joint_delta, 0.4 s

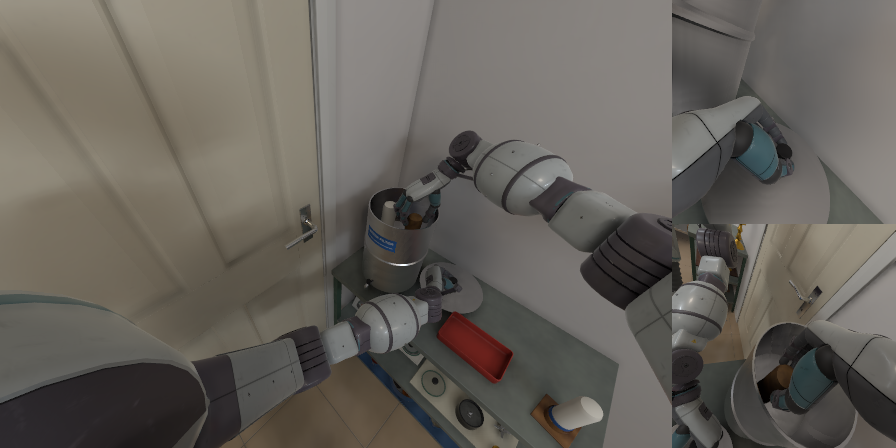R joints 85 12 -84 49 115 -81 -84, 773 48 325, 0 -3 -100, -45 89 -3, 47, tips 22 23 153, 30 91 155, 5 90 155. L joints 36 1 -48 56 -38 -29 139, 810 -150 42, 52 -67 -54, -79 -61 0, 11, tips 21 -36 153, 23 -80 154, 9 -56 78. Torso joints 569. Base. Camera 103 35 856, 68 30 -67, 41 -91 0

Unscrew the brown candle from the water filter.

R525620422733403802973509t499497500i499505500m500506500 L500499501497496501503489t502471490i505528490m500500500
